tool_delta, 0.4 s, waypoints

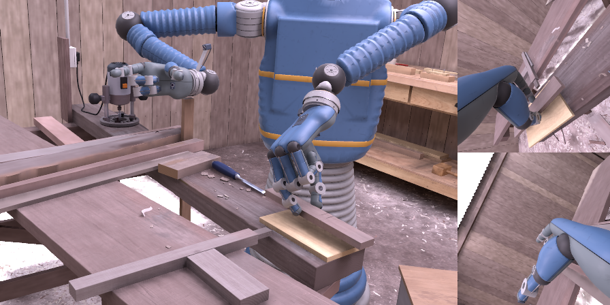R -222 232 1431, -8 -12 -99, -100 2 8, 110, tips 26 -18 196, 27 167 197, 10 70 120, -19 64 107. L 198 446 1060, 26 89 -38, 81 1 58, 20, tips 26 -43 198, 28 -106 200, 11 -72 101, -19 -68 90. Camera 510, 2 30 95, 100 -5 0

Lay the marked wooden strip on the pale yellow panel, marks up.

R500500500500500500501t500500500i500500500m500500500r500500500 L509498519501499501485t502477494i503521494m500501501r500500500
